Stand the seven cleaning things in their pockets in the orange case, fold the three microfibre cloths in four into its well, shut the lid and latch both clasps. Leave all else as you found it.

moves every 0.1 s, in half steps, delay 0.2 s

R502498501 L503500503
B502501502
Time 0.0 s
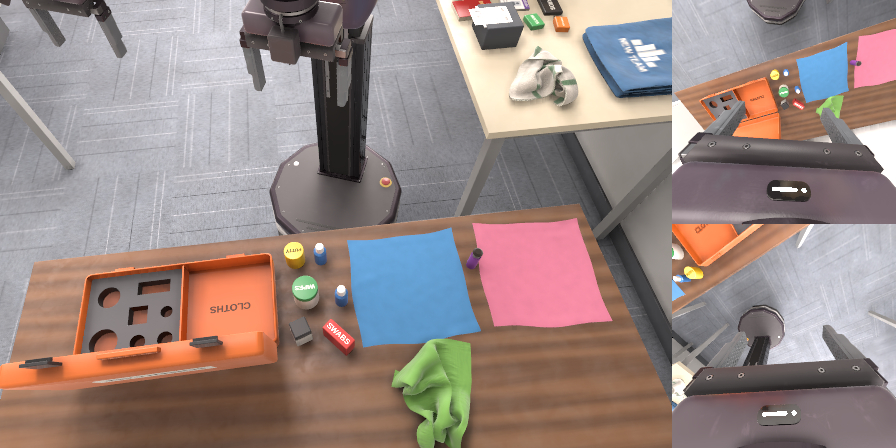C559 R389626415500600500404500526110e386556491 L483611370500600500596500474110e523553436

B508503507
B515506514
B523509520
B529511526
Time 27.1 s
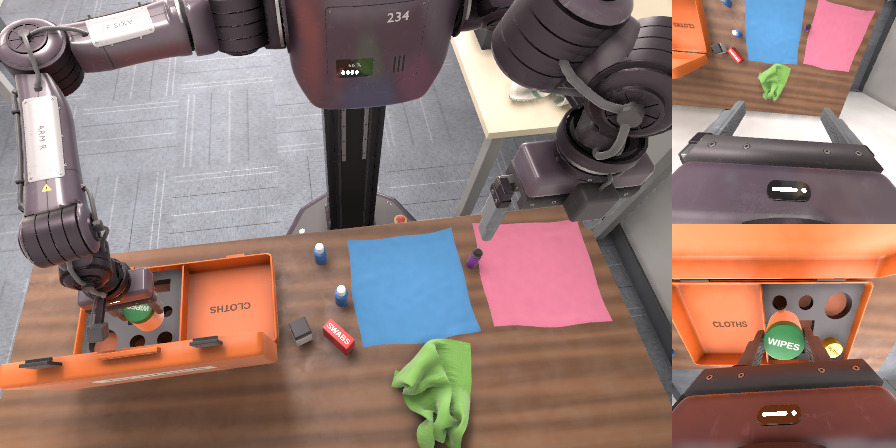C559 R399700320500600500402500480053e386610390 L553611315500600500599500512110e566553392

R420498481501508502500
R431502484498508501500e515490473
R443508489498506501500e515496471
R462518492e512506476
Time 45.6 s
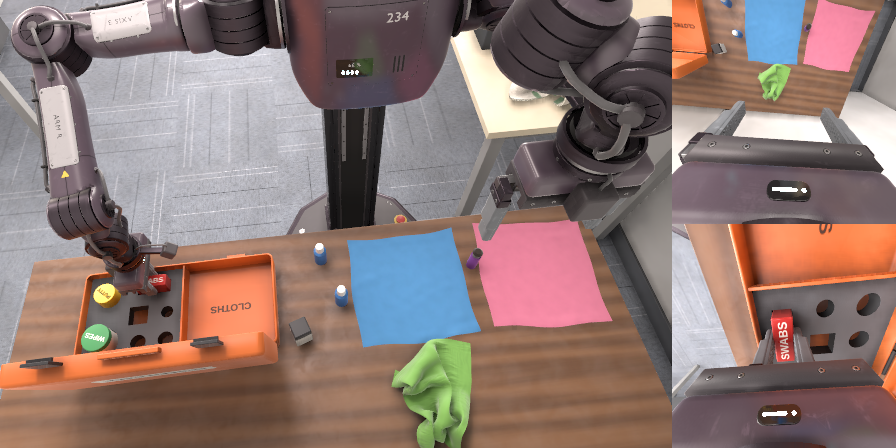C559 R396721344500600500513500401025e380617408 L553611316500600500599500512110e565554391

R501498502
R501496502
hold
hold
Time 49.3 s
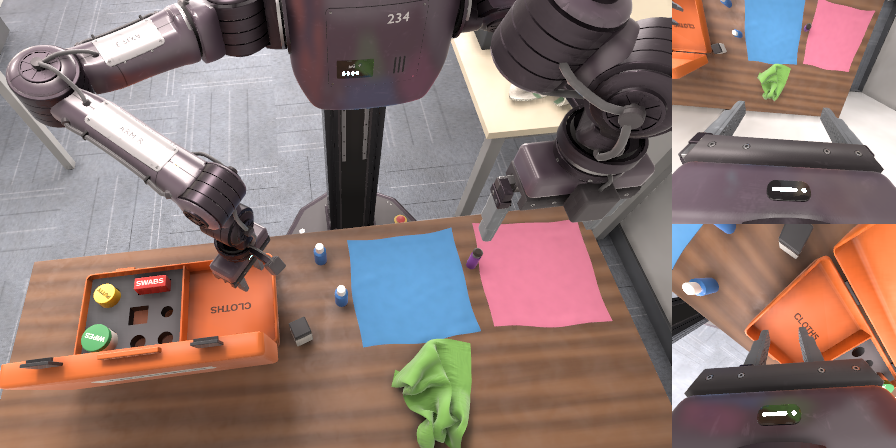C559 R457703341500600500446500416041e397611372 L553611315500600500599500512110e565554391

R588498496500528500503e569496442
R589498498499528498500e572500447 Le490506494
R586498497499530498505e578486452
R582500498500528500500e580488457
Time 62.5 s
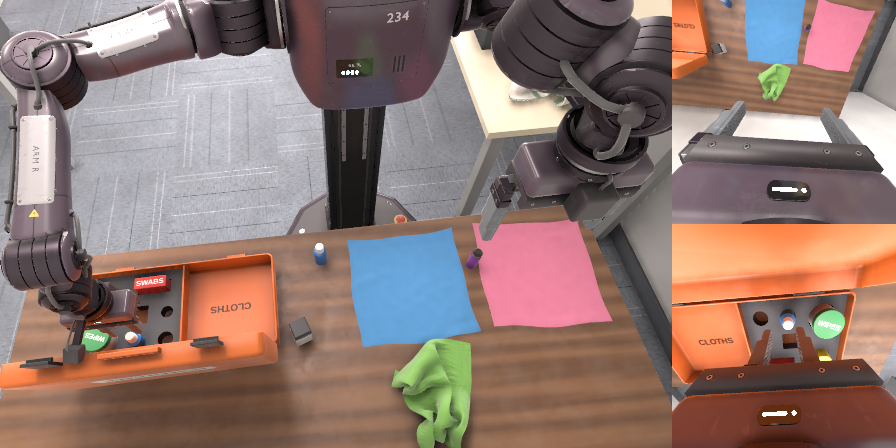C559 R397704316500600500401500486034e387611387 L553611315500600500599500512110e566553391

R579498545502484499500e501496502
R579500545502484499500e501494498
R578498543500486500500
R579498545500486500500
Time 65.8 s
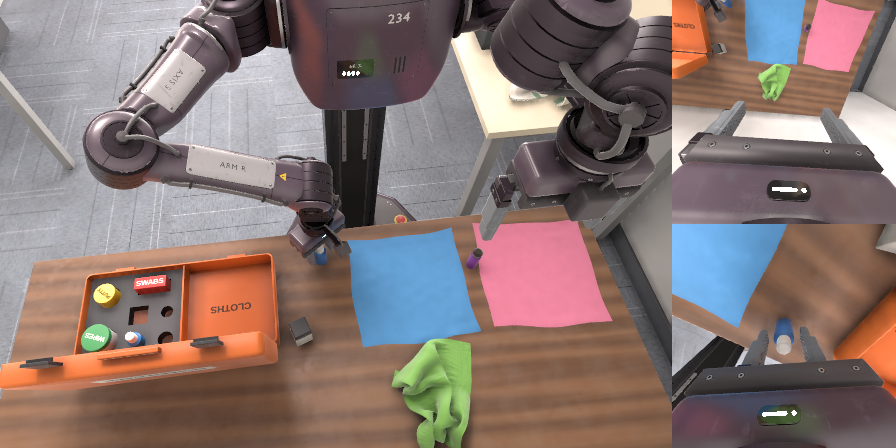C559 R484723364500600500425500434045e420619354 L553611316500600500599500512110e565554392

hold
hold
R502500501500500500497
hold
R501498502500500500497
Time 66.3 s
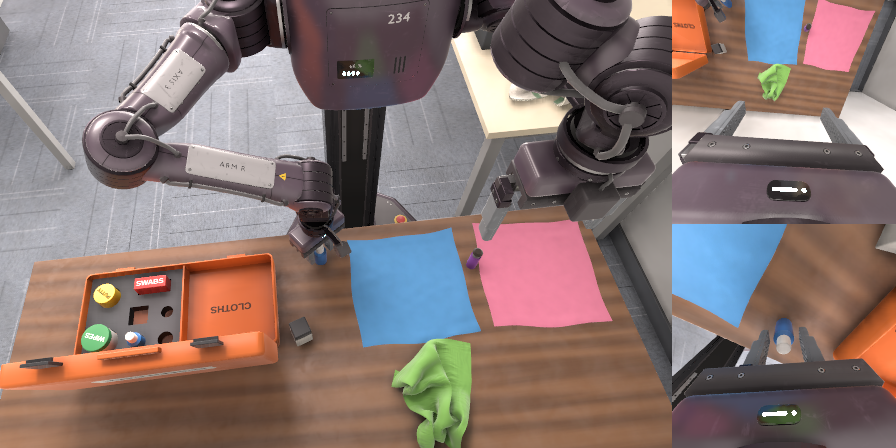C559 R484723364500600500425500434039e420619354 L553611316500600500599500512110e565554392

hold
R501498502500500500497
Re506494498
R501500502498500501497
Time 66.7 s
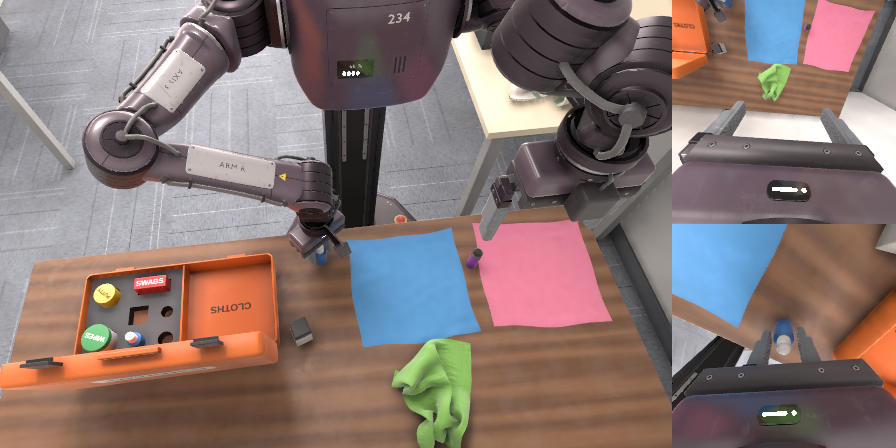C559 R484723364500600500425501433033e420619354 L553611316500600500599500512110e565554392

hold
R501498502500500500497
R501498502
R501498502500500500497
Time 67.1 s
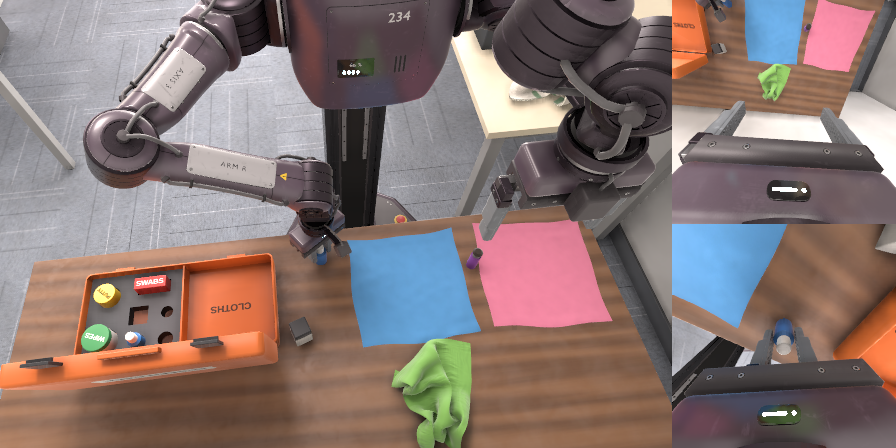C559 R484723364500600500425500433028e420619354 L553611316500600500599500512110e565553391

hold
hold
R501500502500500500497
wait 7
R501490502
R501478502
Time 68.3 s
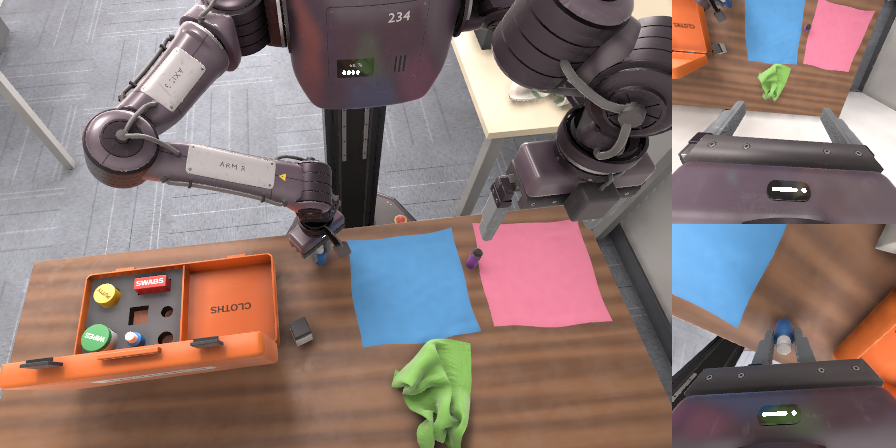C559 R484724364500600500425500433027e420619354 L553611316500600500599500512110e565553391

R502462501
R502450501
R499442502
R496442499
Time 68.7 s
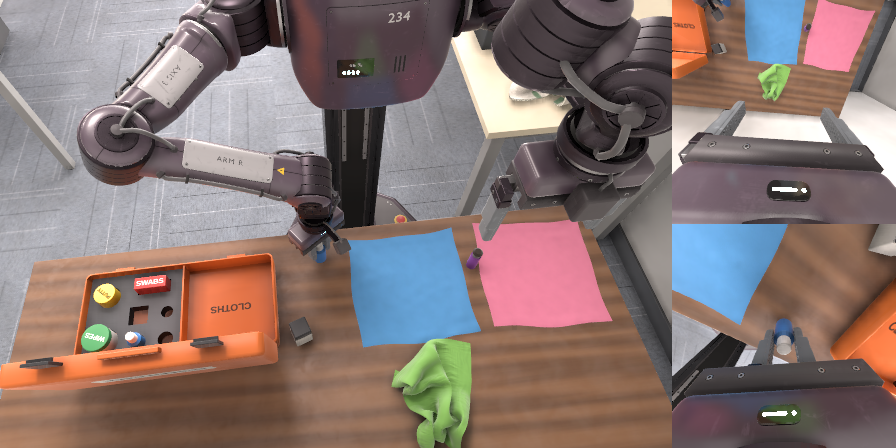C559 R484717364501600500425500434027e419615355 L553611316500600500599500512110e565553391

R483452490501504502500
R467466480501508502500e465474524
R448482469500512500500e448482537 Le496504493
R431492461500516500500
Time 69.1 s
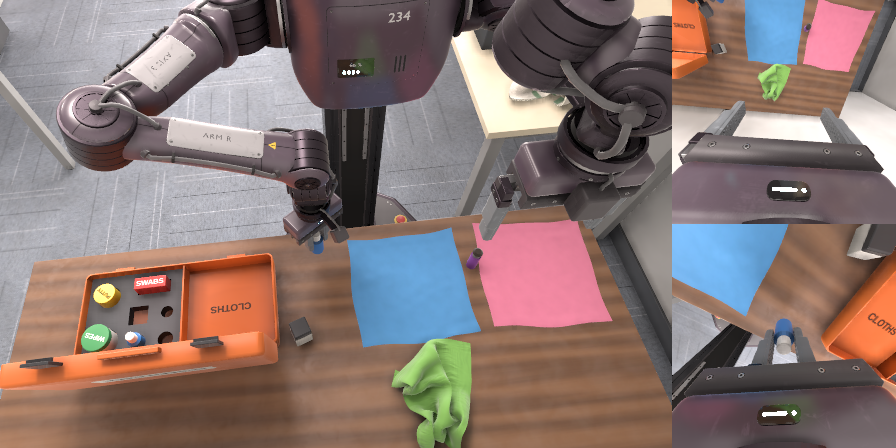C559 R481706362500600500424500435027e413608358 L553611316500600500599500512110e565554391

R426498458500518500500
R426500456500516500500
R426498456499516502500
R426498456499518502500
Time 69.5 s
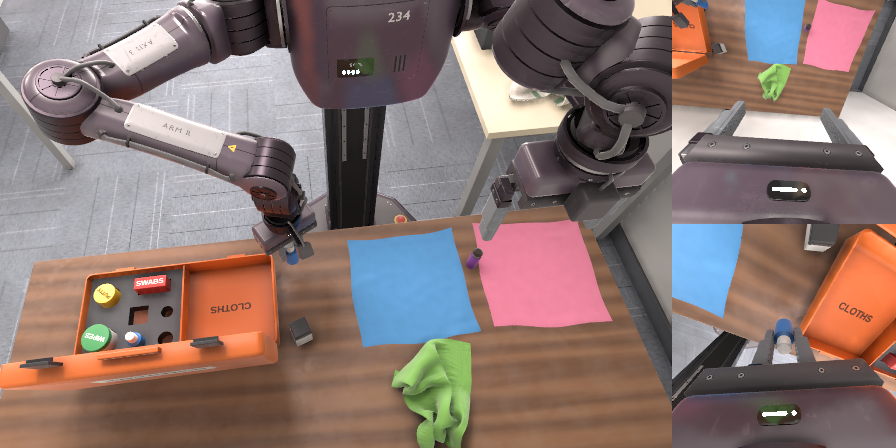C559 R466705353501600500417501445027e399608370 L553611316500600500599500512110e566553391

R428498456500518500500
R426498456500516500500e475500536
R426498456499516502500e484498525
R428498456499518502500e487500520
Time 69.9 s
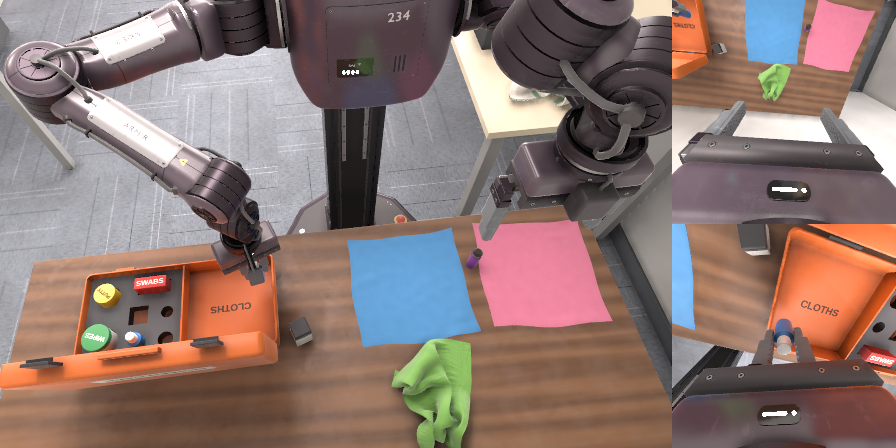C559 R450705342501600500410501456027e391609380 L553611316500600500599500512110e566554391

R428498456500518500500e492500515
R426498456500516500500
R426496456499516502500
R428498458499516502500
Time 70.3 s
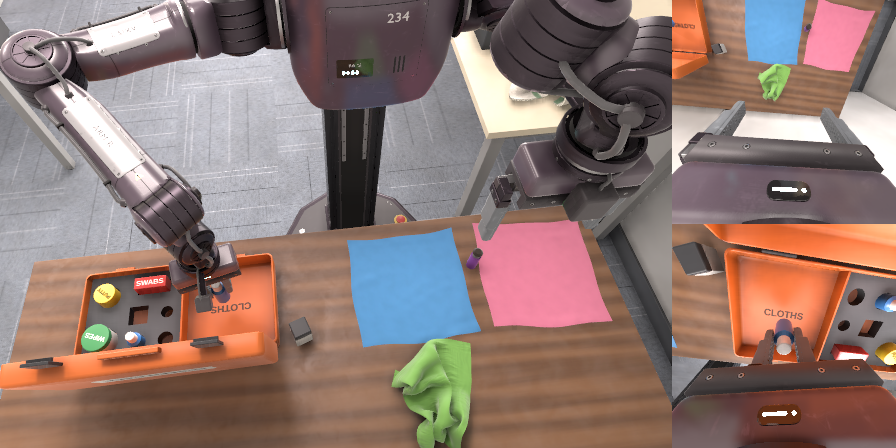C559 R433705332500600500405501469027e388610385 L553611316500600500599500512110e565554391

R428498458500516500500
R430498457500516500500
R440504465499514502500
R456514475499512502500
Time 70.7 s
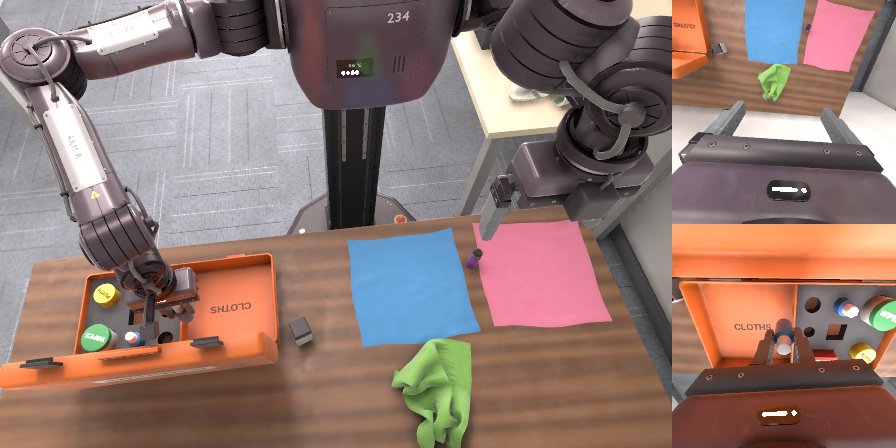C559 R416705321500600501402500481027e388610385 L553611316500600500599500512110e565554391

R475524486
R493530496
R498524501
R501516502
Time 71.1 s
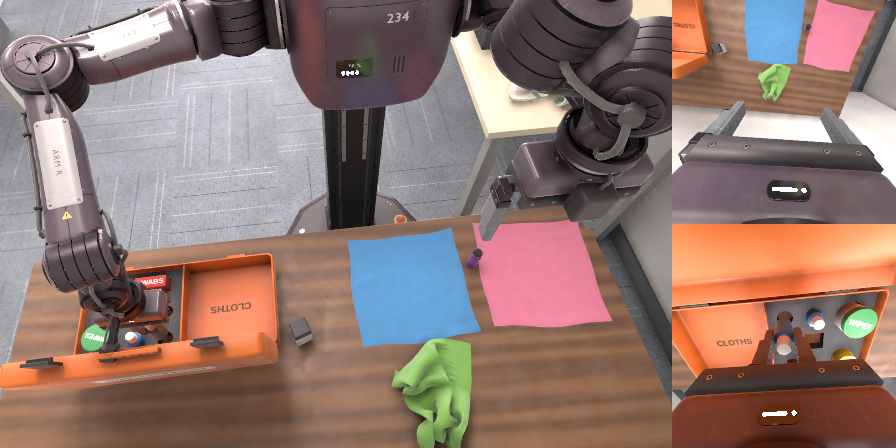C559 R407709316500600500401500488027e390612382 L553611315500600500599500512110e566554391

hold
hold
hold
hold
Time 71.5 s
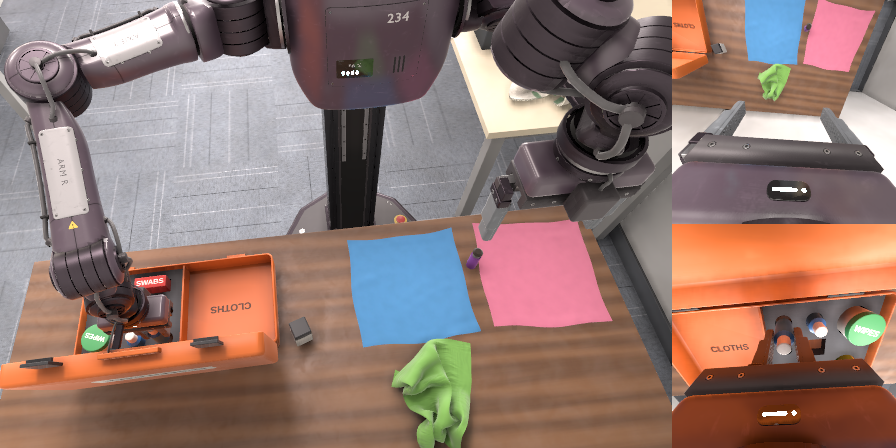C559 R407713316499600500401499488027e390613381 L553611316500600500599500512110e566554391

hold
hold
R503496503
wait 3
R501500502499502498500
R501506504e506496492
R501508504
R502506501
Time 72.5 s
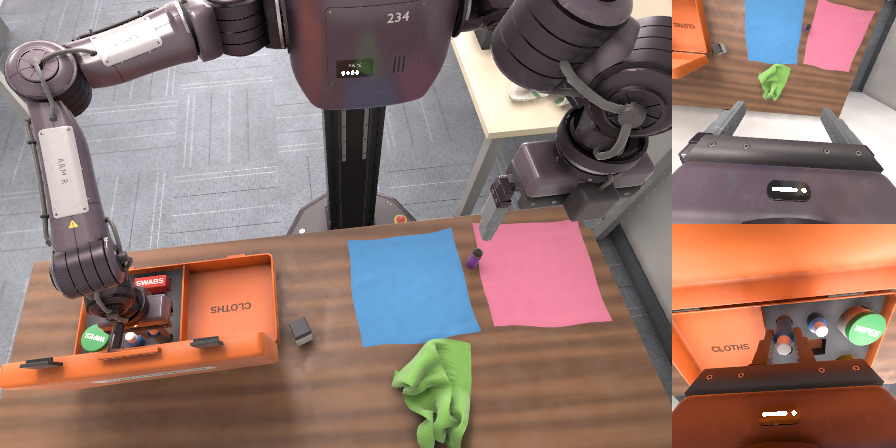C559 R407713316500600500401500489027e390612381 L553611316500600500599500512110e565554391

R502508501
R501508502
R501506504
R501508504
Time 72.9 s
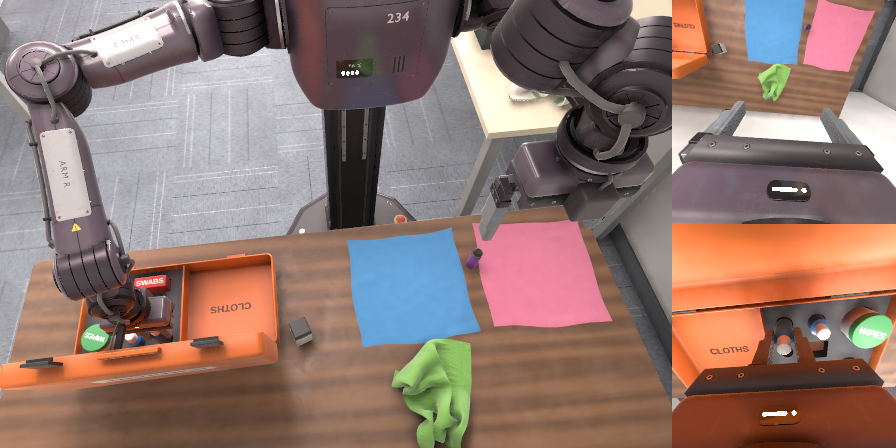C559 R407715316500600500401500488027e391613381 L553611315500600500599500512110e565554391

R501508502
R501508502
R503506503
R503506503
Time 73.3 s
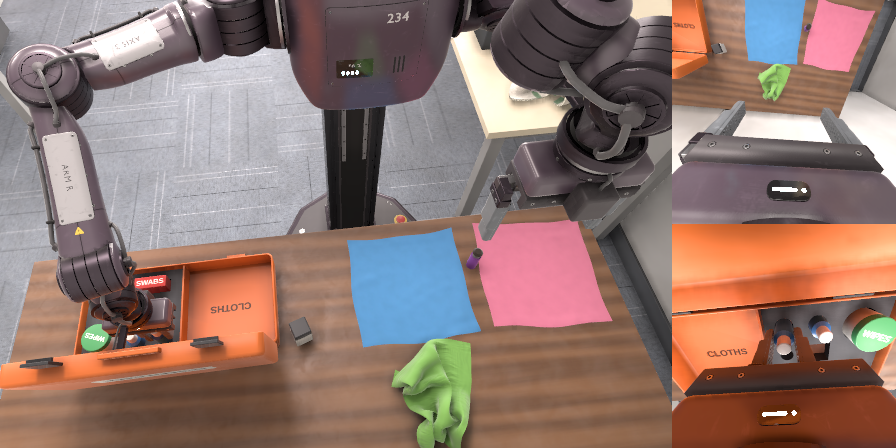C559 R407718316500600500401500488027e391613380 L553611316500600500599500512110e565554391

R501508502
R501508502
R503508503
R502506501
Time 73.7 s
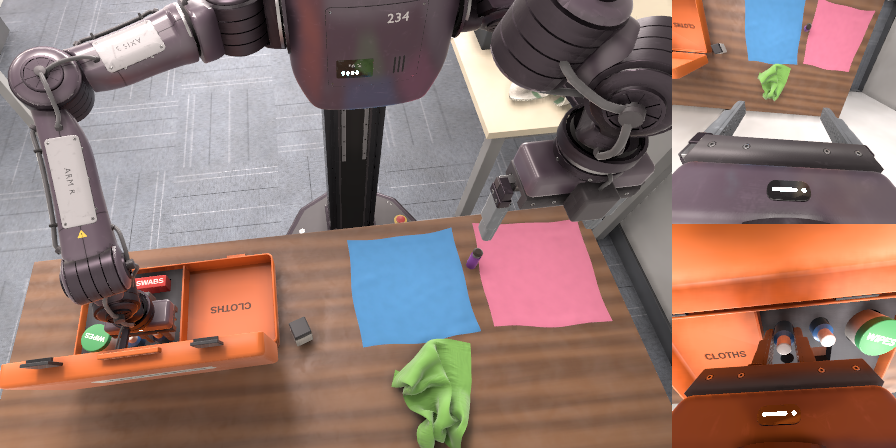C559 R407720316500600500401500488027e391614380 L553611316500600500599500512110e565554391

R501506502
R501508504
R501498502
hold
